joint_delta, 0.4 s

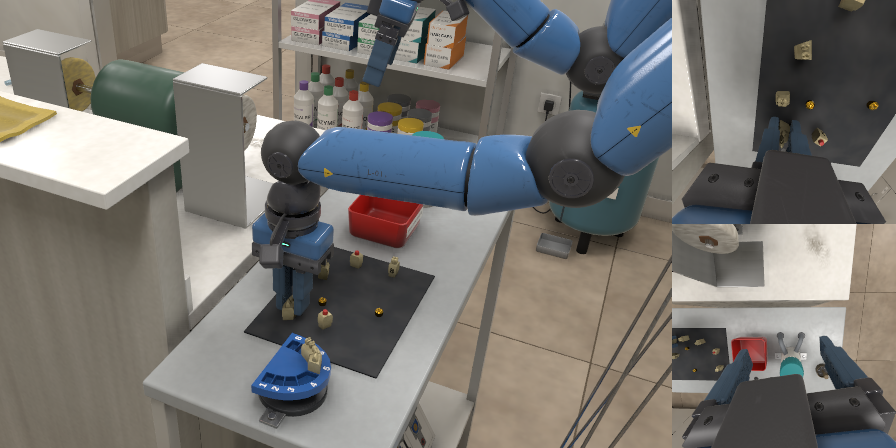R joints 1 18 109 0 -113 -1, 558 -222 232, 25 0 -97, 0 -100 0, 94. L joints -7 27 58 0 -86 -93, 589 149 26, 0 0 -100, -99 17 0, 16. Torso joints 833. Base. Camera 364 870 632, 19 -82 -54, -97 -25 4

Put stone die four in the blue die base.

L516476605500420620494 B500500500
